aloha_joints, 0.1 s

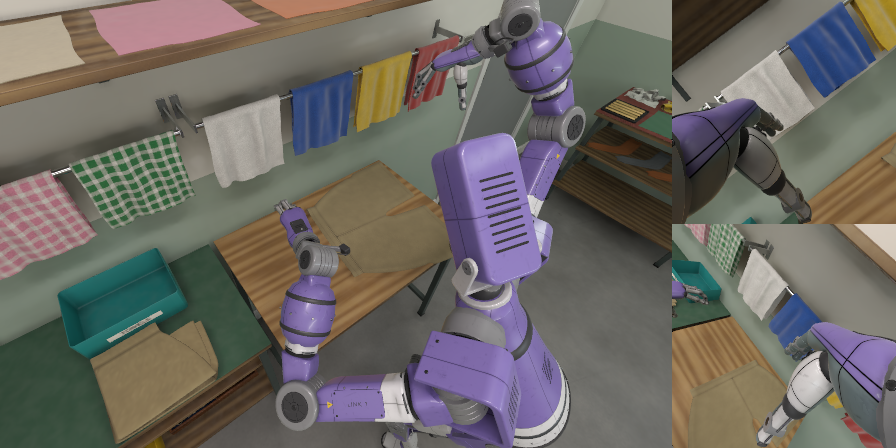R joints 32 130 46 79 123 -103 19, 331 -337 650, 0 0 -100, 100 0 0, 96, tips 15 -12 123, 21 106 124, 4 106 125, -13 107 122. L joints 87 30 -45 117 35 -65 33, 572 -12 358, 51 -31 -80, -65 47 -60, 96, tips 15 12 123, 21 -106 124, 4 -106 125, -13 -107 122. Torso joints 437. Base. Camera 187 459 1052, 31 -58 -75, -87 -49 2
[1.516, 0.516, -0.783, 2.048, 0.614, -1.134, 0.573, 1.00, 0.015, 0.012, 0.123, 0.021, -0.106, 0.124, 0.004, -0.106, 0.125, -0.013, -0.107, 0.122, 0.561, 2.274, 0.795, 1.383, 2.142, -1.794, 0.326, 1.00, 0.015, -0.012, 0.123, 0.021, 0.106, 0.124, 0.004, 0.106, 0.125, -0.013, 0.107, 0.122, 0.437, 0.000, 0.000, 0.000]

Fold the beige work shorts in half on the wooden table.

[1.472, 0.539, -0.788, 2.064, 0.652, -1.351, 0.707, 1.00, 0.015, 0.012, 0.123, 0.021, -0.106, 0.124, 0.004, -0.106, 0.125, -0.013, -0.107, 0.122, 0.561, 2.274, 0.795, 1.383, 2.141, -1.793, 0.326, 1.00, 0.015, -0.012, 0.123, 0.021, 0.106, 0.124, 0.004, 0.106, 0.125, -0.013, 0.107, 0.122, 0.437, 0.000, 0.000, 0.000]
